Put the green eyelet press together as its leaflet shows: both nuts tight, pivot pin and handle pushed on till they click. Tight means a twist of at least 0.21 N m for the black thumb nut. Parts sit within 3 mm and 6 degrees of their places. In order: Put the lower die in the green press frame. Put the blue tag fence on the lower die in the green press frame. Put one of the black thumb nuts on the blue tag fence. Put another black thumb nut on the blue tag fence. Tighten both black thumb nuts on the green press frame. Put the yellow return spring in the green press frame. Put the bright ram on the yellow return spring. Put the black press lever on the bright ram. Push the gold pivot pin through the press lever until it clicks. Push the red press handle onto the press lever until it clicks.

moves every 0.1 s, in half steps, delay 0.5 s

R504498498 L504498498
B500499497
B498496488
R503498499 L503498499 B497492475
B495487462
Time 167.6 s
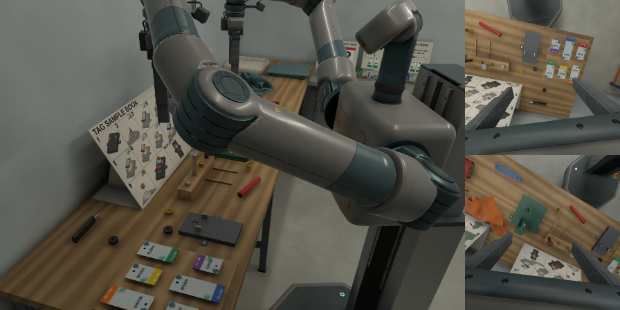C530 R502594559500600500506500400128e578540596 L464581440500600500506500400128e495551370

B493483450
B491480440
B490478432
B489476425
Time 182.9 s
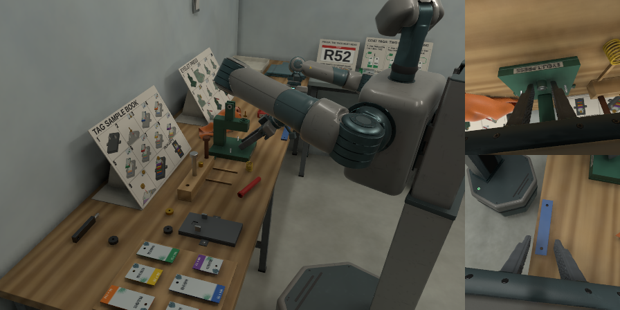C530 R569680630489591461404500526050e657632635 L514677575432570521472501404037e503586517

R498498496502500501460 L467500338492492464500
R499482497 L461504332490492463500
R495462497 L457504331489490460500
R469436490 L449504333489490460500
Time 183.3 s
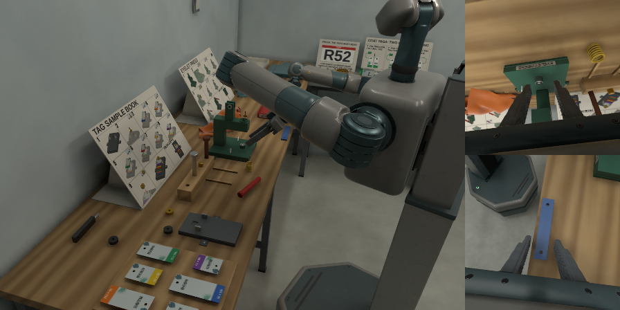C530 R568685628490591460403500526040e657634635 L521670567435573519473500404049e501580514

R432420481500502500500 L442504336489490458500
R395420472 L435504339492490457500e426500260
R369430465e359480504 L432504342492490457500
R353452460e348474497 L436502342493490458500
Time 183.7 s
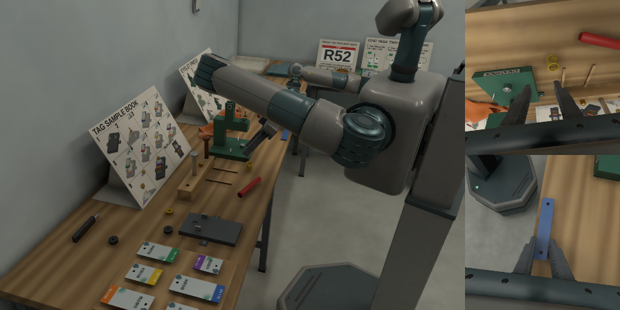C530 R568684628489591461403500526027e657634635 L515670543449585513476501403049e485579492

R344472459500502500500e343476487 L444500340492492460500
R338490458 L446498341493492462500
R339500456 L445500343495492464500
R356506448502502501500 L433500354496492462500
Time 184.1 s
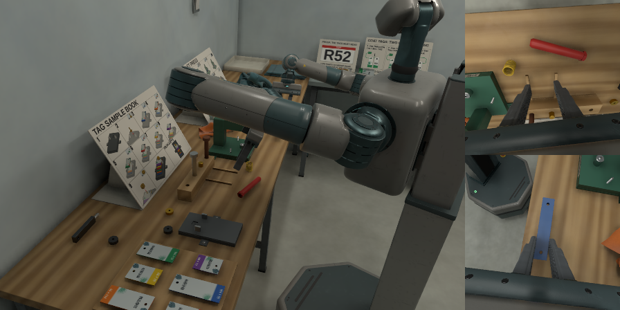C530 R555673625489591461404500526027e644632636 L505671519468595507481501402049e471579457

R381506437 L418500366496490462500
R416508424 L401498379497492460500
R443506415 L389496391497492460500e544526393
R462508406 L380496397497492460500
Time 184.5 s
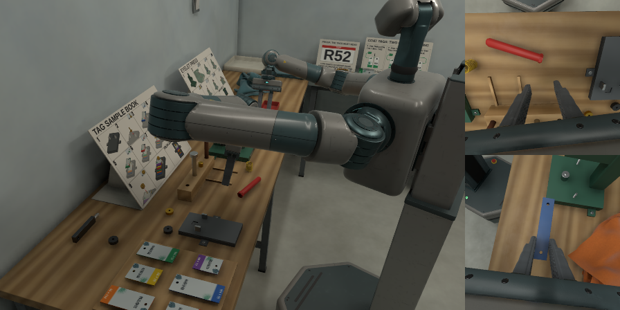C530 R531670619490591460404501527027e620629633 L496671495488599502486500401049e471581419

R470508401 L376494401497492460500
R473508400 L375494403497492460500
R475506404 L377496406497492460500
R479504416 L398510417496492465500
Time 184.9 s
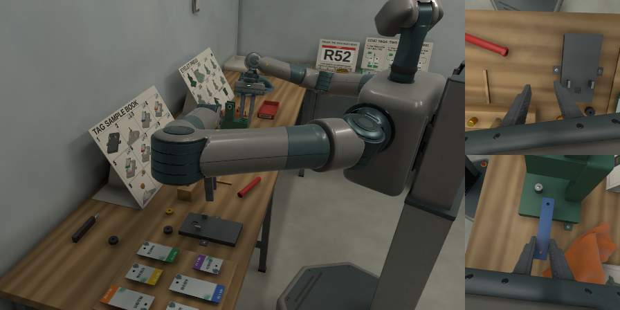C530 R515671609489592461404501527027e605629628 L482671476509600500490501400049e479587392

R485502434 L424524436496494472500e479516537
R490500459 L462536459e484514530
L489540479e490510520
R501498491 L503530492
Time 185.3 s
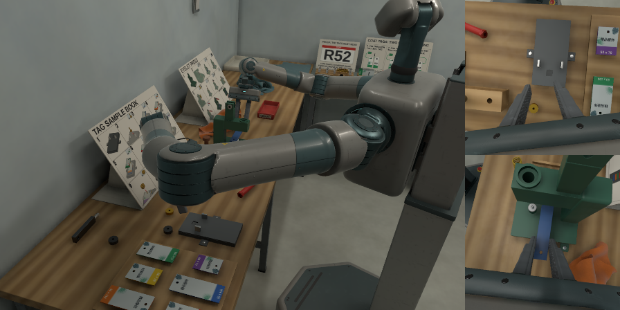C530 R510673594489592461404500528027e600632625 L463671461531595500495501400049e481590387

L507518497
hold
hold
hold
